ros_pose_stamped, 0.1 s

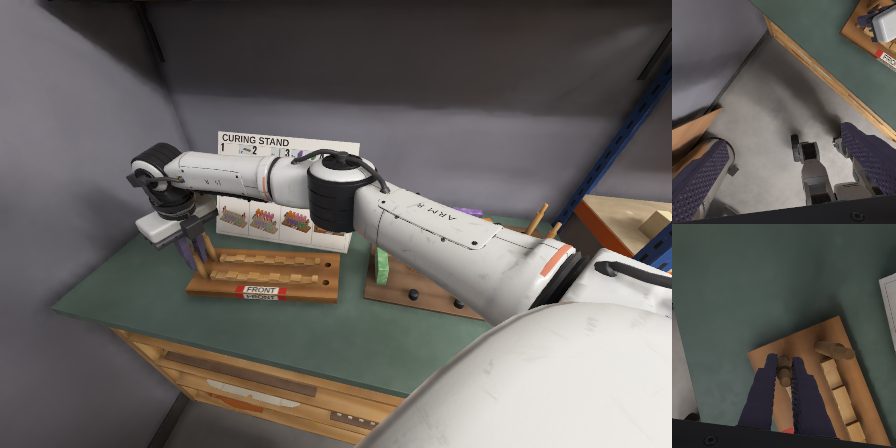R 654 -22 87, 20 8 -98, 35 -94 0, 16. L 480 216 404, 0 0 -100, 0 -100 0, 128. Base. Head -36 40. Camera 139 -50 531, 62 -45 -64, -59 -81 0
right_pose: {position: {x: 0.6540, y: -0.0222, z: 0.0872}, orientation: {x: -0.978, y: -0.175, z: -0.107, w: 0.020}}
right_gripper: {position: 0.0159}
left_pose: {position: {x: 0.4801, y: 0.2156, z: 0.4043}, orientation: {x: 1.000, y: 0.000, z: 0.000, w: 0.000}}
left_gripper: {position: 0.1280}
base: {forward: 0.0000, left: 0.0000, turn_left: 0.000}
head: {pan: -0.627, tilt: 0.697}

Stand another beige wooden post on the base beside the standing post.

right_pose: {position: {x: 0.6541, y: -0.0223, z: 0.0875}, orientation: {x: -0.979, y: -0.175, z: -0.107, w: 0.021}}
right_gripper: {position: 0.0295}
left_pose: {position: {x: 0.4802, y: 0.2158, z: 0.4043}, orientation: {x: 1.000, y: 0.000, z: 0.000, w: 0.000}}
base: {forward: -0.0002, left: 0.0001, turn_left: 0.000}
